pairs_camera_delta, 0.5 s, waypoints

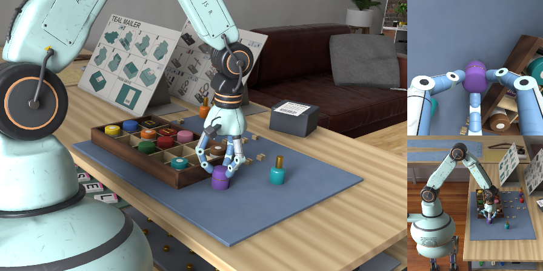R 42 72 1109, -6 93 37, -59 -33 73, 34, tips 0 -25 146, 22 13 145, -22 12 146. Base. Camera 518, 6 -93 -36

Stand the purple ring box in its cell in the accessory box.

position x=-1 y=-9 z=-3 rotation rx=-0.5 ry=+0.5 rz=+0.1 grip=-15 thumb thumb_x=+0 thumb_y=+9 thumb_z=-3 index index_x=-12 index_y=-7 index_z=-5 middle middle_x=+13 middle_y=-7 middle_z=-5 | base forward=+0 left=+0 turn_left=+0.0
